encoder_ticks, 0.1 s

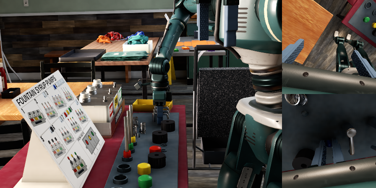R joints 63 95 -118 123 54 -45 63, 202 -413 18, 1 0 -100, -34 -94 0, 14. L joints -4 113 26 121 121 -96 38, 321 340 409, 0 0 -100, 0 -100 0, 110. Torso joints 482. Base. Camera 679 1116 499, -25 -94 -23, -96 26 -3
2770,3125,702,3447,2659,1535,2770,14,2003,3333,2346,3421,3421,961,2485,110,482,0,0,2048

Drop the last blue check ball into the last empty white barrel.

2779,3160,730,3474,2692,1505,2732,0,2004,3332,2345,3421,3421,960,2484,110,482,0,0,2048
